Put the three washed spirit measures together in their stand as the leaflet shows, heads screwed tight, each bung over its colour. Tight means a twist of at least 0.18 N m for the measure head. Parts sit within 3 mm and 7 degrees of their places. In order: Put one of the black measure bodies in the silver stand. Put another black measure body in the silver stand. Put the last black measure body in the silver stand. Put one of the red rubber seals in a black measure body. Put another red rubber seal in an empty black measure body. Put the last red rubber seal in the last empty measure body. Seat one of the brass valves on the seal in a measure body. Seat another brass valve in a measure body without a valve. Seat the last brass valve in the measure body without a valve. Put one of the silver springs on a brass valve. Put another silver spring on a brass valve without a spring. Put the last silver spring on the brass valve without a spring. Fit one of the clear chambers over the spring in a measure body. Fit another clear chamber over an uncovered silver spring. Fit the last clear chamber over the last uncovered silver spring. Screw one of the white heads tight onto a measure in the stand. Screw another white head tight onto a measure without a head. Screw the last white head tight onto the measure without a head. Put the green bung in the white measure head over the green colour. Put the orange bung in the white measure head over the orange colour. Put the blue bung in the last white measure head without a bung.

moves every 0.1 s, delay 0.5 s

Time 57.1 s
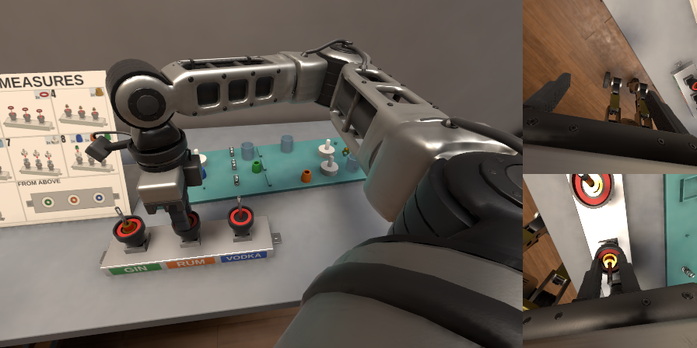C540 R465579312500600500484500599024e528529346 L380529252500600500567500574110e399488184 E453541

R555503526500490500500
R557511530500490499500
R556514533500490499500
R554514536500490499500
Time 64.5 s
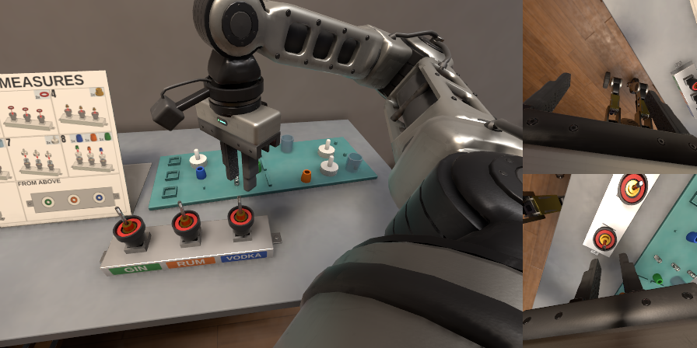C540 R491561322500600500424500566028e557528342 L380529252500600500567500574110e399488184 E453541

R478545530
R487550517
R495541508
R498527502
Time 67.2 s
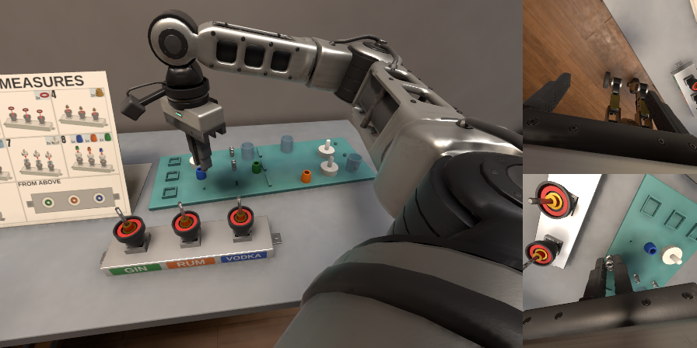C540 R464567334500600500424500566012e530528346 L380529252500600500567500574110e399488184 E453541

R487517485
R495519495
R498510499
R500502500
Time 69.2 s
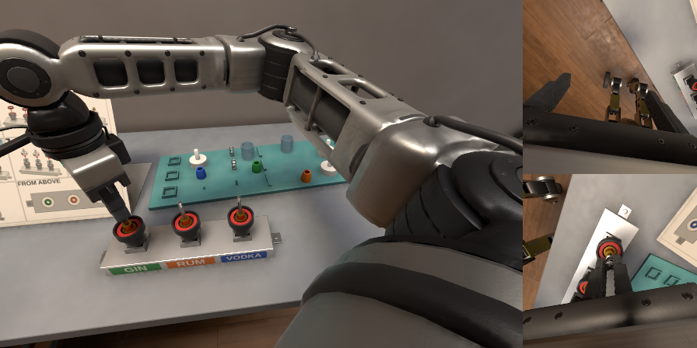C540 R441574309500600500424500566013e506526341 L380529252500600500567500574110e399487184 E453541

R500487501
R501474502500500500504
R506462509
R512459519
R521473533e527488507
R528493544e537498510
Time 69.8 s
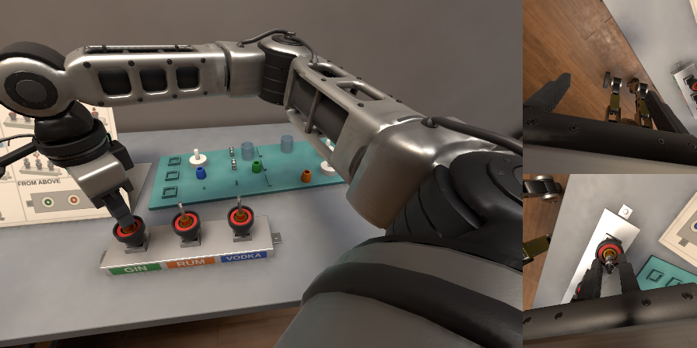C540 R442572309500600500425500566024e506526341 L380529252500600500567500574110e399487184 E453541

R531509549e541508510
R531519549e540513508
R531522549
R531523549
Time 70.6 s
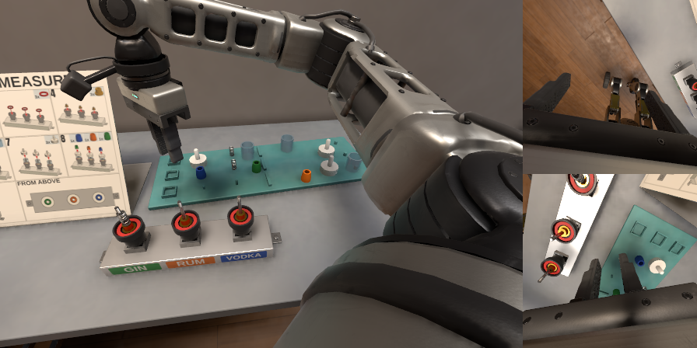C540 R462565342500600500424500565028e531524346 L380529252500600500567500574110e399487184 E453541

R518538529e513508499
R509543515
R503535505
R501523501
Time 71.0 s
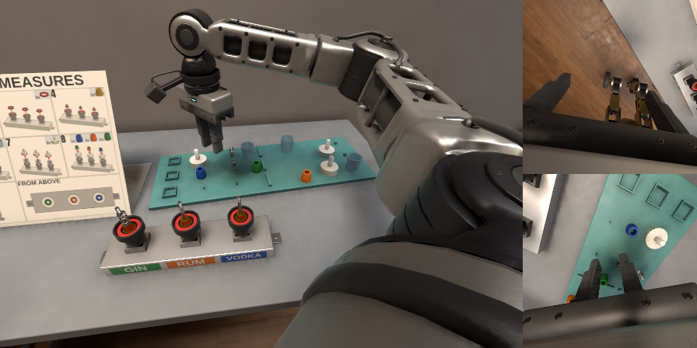C540 R475577363500600499424501566028e543530346 L380529252500600500567500574110e399488184 E453541

R500511500
hold
hold
hold
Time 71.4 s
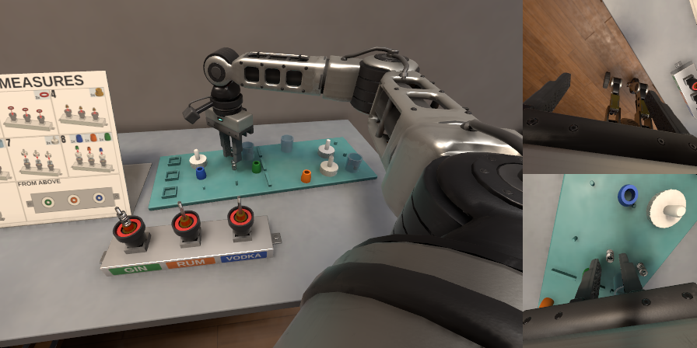C540 R479592369500600500424501565028e547535345 L380529252500600500567500574110e399488184 E453541

hold
R500500500500500500482
hold
hold
hold
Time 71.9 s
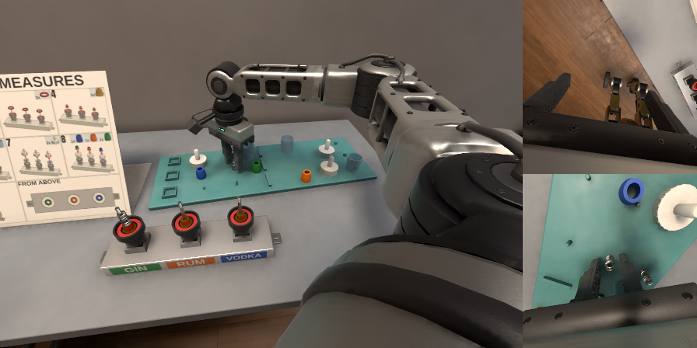C540 R479595369500600500424500566028e547535345 L380529252500600500567500574110e399488184 E453541

R500497500
R500486500500500500497
R499472498
R497458489
R494450477
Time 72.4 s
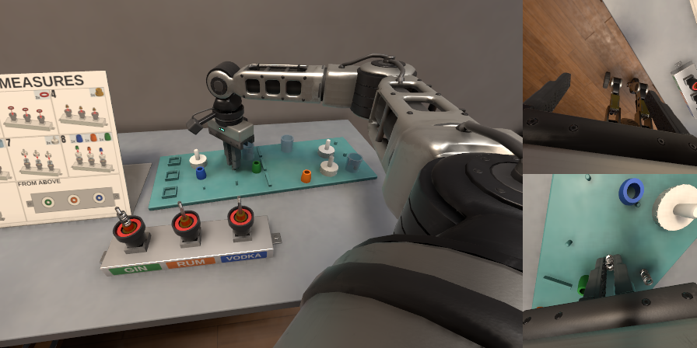C540 R479595369500600500424500566012e547535345 L380529252500600500567500574110e399488184 E453541

R490456462
R487467449e493488501
R486475442e489487501
R485478439
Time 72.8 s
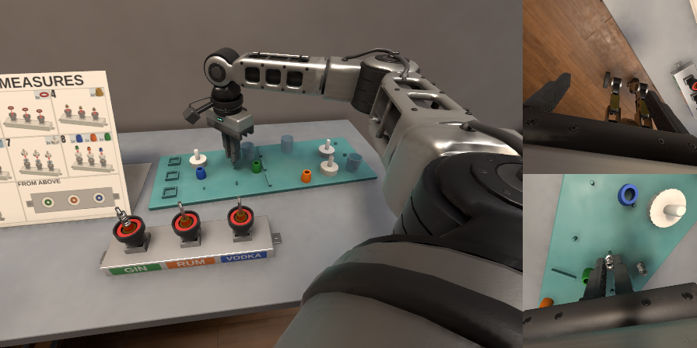C540 R479583367500600500424500565012e547532345 L380529252500600500567500574110e399488184 E453541

R484480439
R484481440
R486485444
R488491451e472487498
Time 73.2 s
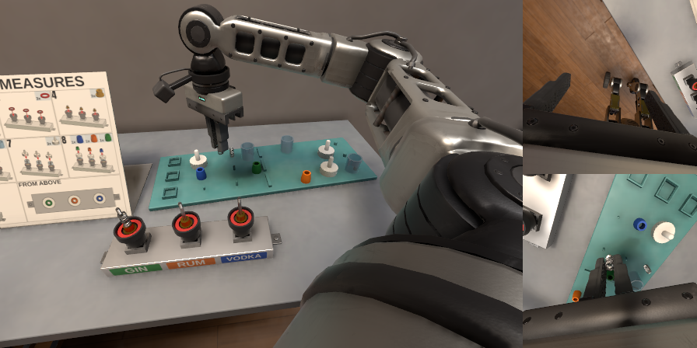C540 R473566343500600501424500566012e544527345 L380530252500600500567500574110e399487184 E453541

R492504468
R496515484
R498513494
hold
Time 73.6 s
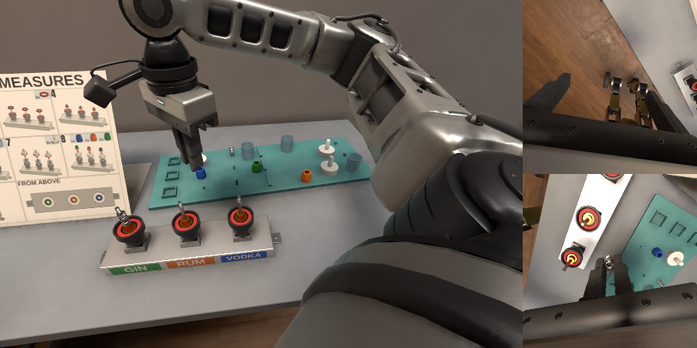C540 R467559321500600501424500566012e532522346 L380529252500600500567500574110e399487184 E453541

hold
hold
R500503501
R500505502
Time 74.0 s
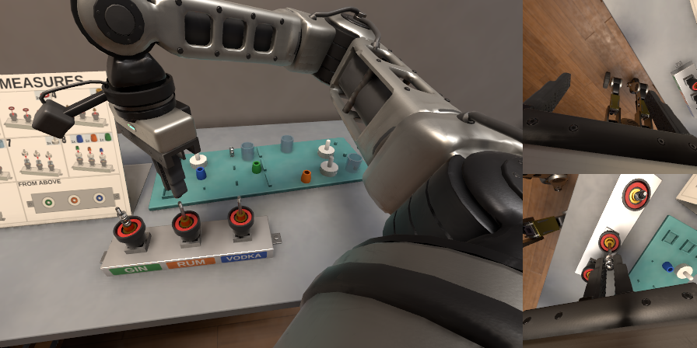C540 R465562312500600500424500566012e527522345 L380529252500600500567500574110e399488184 E453541

R500508501
R500511500
R500516500
R500520500
R500520500
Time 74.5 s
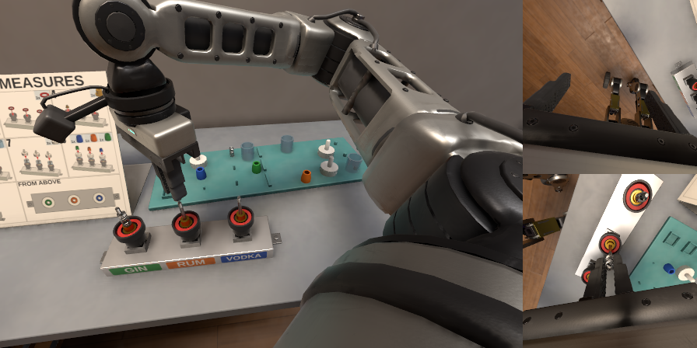C540 R465563312500600500424500566012e527522345 L380529252500600500567500574110e399488184 E453541

R499517500500500501512
R500510500
R500502500500500500500
R500500500
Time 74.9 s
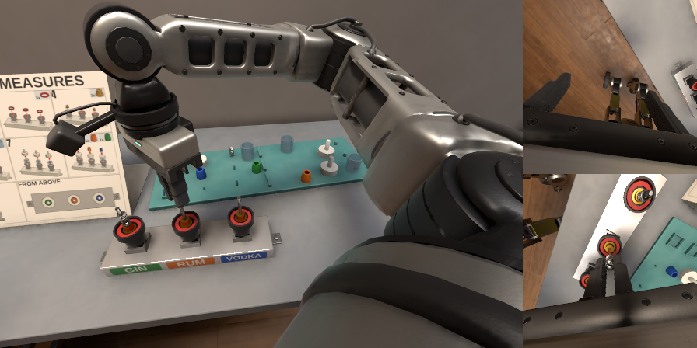C540 R465569312500600500424500566012e528526346 L380529252500600500567500574110e399488184 E453541

hold
R500500500
hold
hold
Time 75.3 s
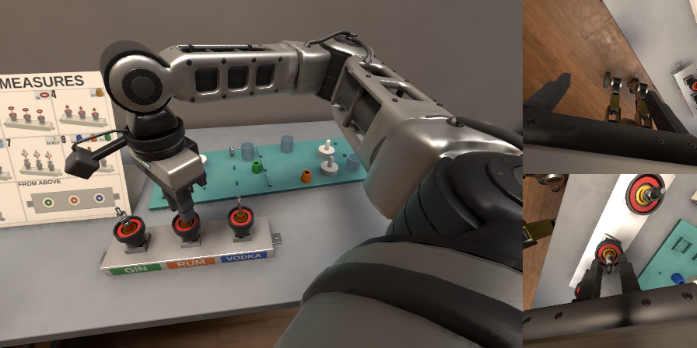C540 R465575312500600500424500566024e528528346 L380529252500600500567500574110e399488184 E453541

R500487500
R500473503500502500504
R502461512500505500500
R504458523500507500500
R507473540500508500500e518490499
R509494553500508500500e524500500
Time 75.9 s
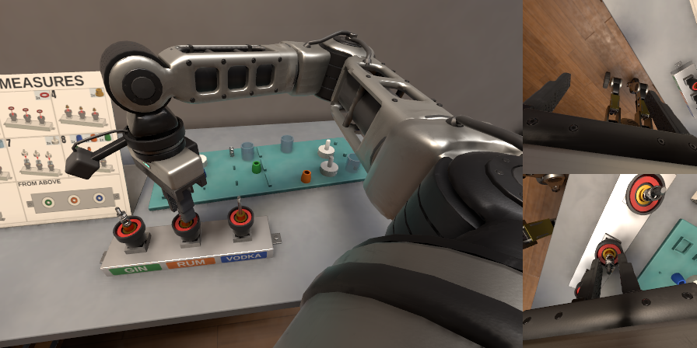C540 R465574312500600500424500566024e528527346 L380529252500600500567500574110e399488184 E453541

R510510558500508499500e521507500
R509519559501508499500
R509523559501508500500
R510524559501509500500
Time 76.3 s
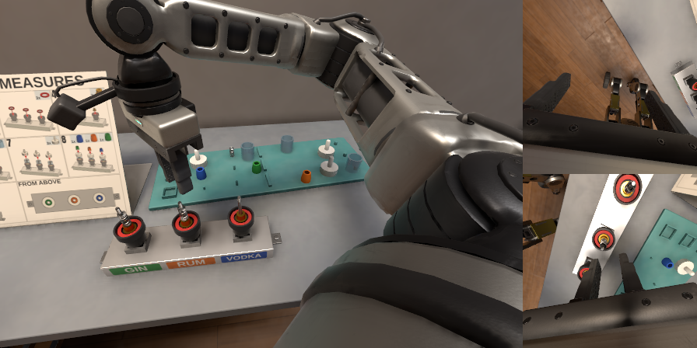C540 R466558320499600500430500571028e533521346 L380529252500600500567500574110e399488184 E453541

R509524559501509500500
R509524559501508500500
R508527557501508500500e494507501
R508531552501508500500e490506501
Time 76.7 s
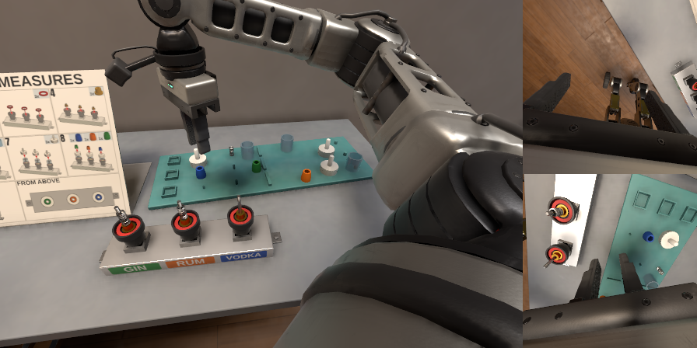C540 R470562345500600500439500580028e541525346 L380529252500600500567500574110e399487184 E453541

R506540536501506500500
R502545519501504500500
R500537508
R500525502
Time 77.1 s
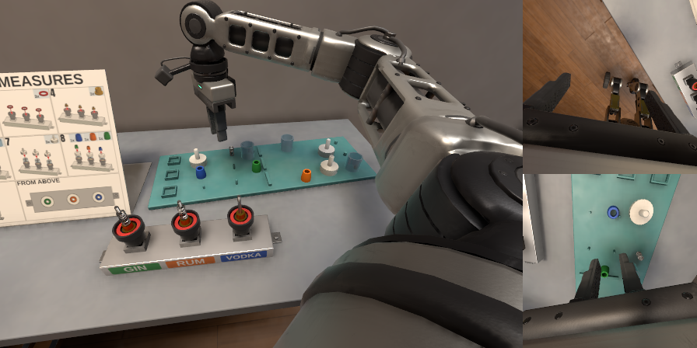C540 R474572371500600499450501587028e540529346 L380529252500600500567500574110e399487184 E453541

R500512500
hold
hold
hold
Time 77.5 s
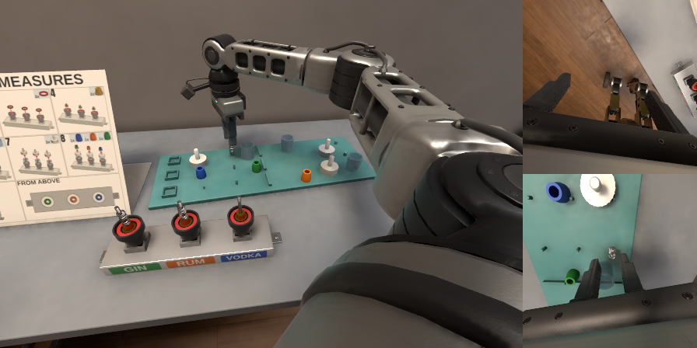C540 R476591384500600499458501591028e537534346 L380529252500600500567500574110e399487184 E453541

hold
R499500500500500500481
hold
hold
hold
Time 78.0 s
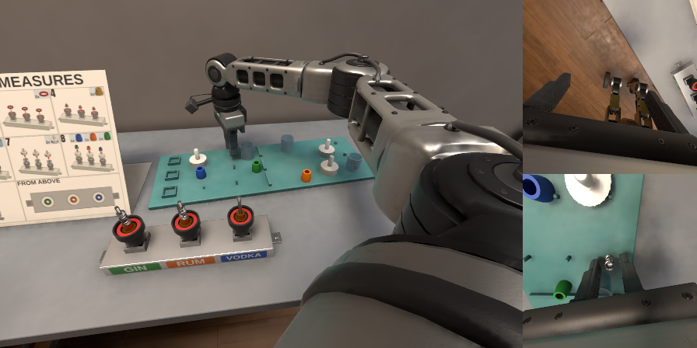C540 R476594384500600500458500591028e537535346 L380529252500600500567500574110e399487184 E453541

R500493500
R500481500
R501466494
R503454484
R505454471e517483498
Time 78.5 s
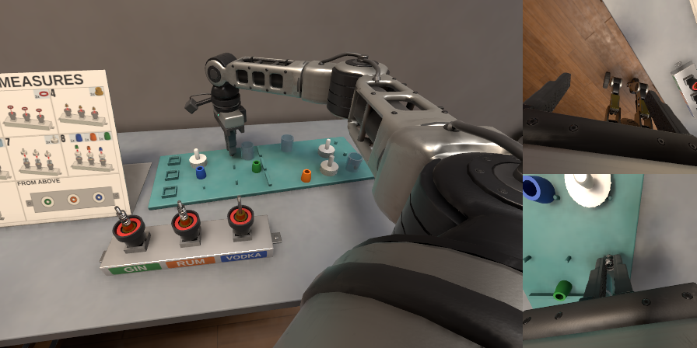C540 R476594384500600500458500591012e537535346 L380529252500600500567500574110e399487184 E453541

R508464456e525486496
R510474446
R511480441
R510483439499500500500
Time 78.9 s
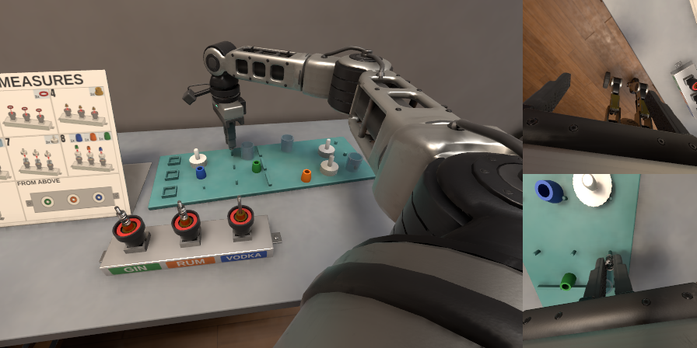C540 R476583382500600500458500591012e539531346 L380529252500600500567500574110e399487184 E453541

R510484439
R510484439
R510484439
R510486442e498489499
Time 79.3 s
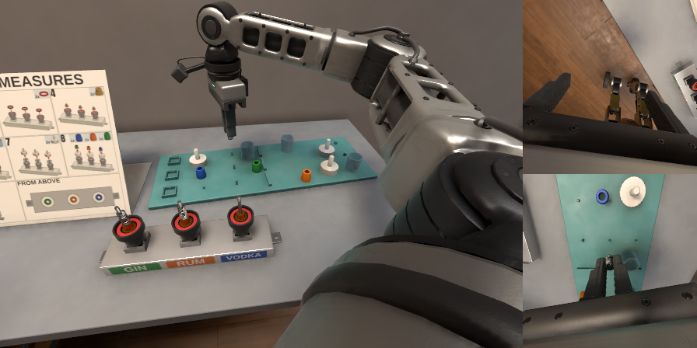C540 R480568363500600501458499591012e550527344 L380529252500600500567500574110e399487184 E453541

R509490447
R507500460
R503513477
R501515490
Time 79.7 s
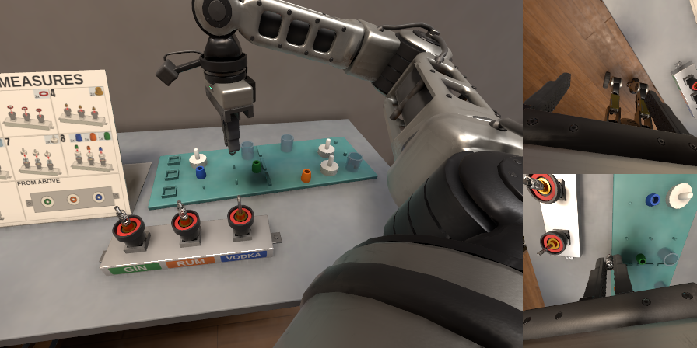C540 R485561336500600501458499591012e554525343 L380529252500600500567500574110e399487184 E453541

R500508497
hold
hold
R500503500
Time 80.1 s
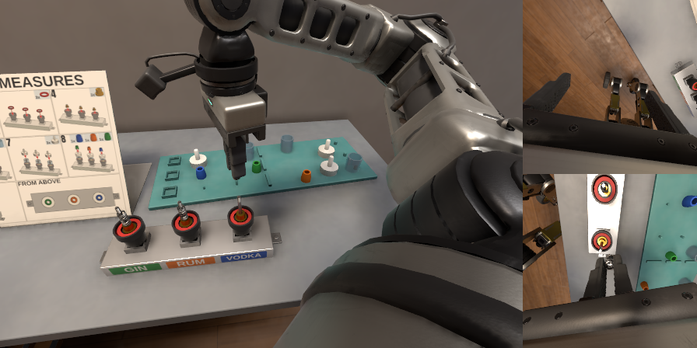C540 R488560316500600501458499591012e552523343 L380529252500600500567500574110e399487184 E453541

R501506501
R501508501
R500510500
R500515499
